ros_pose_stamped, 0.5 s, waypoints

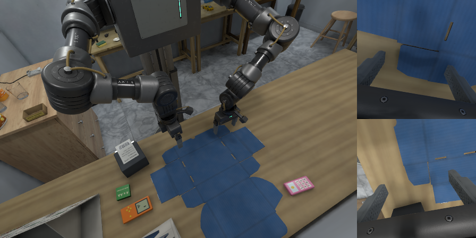R 424 -139 148, -1 3 -100, 100 5 -1, 102. L 435 127 44, 0 -4 -100, 1 -100 4, 100. Base. Camera 849 -246 762, -62 20 -76, 43 89 -11
right_pose: {position: {x: 0.4243, y: -0.1394, z: 0.1479}, orientation: {x: -0.690, y: -0.724, z: -0.009, w: 0.013}}
right_gripper: {position: 0.1020}
left_pose: {position: {x: 0.4354, y: 0.1269, z: 0.0440}, orientation: {x: 1.000, y: 0.003, z: -0.001, w: 0.021}}
left_gripper: {position: 0.1000}
base: {forward: 0.0000, left: 0.0000, turn_left: 0.000}

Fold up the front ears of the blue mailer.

right_pose: {position: {x: 0.4249, y: -0.1416, z: 0.1422}, orientation: {x: -0.724, y: -0.690, z: -0.010, w: 0.012}}
right_gripper: {position: 0.1015}
left_pose: {position: {x: 0.4354, y: 0.1265, z: 0.0445}, orientation: {x: 1.000, y: 0.003, z: -0.001, w: 0.021}}
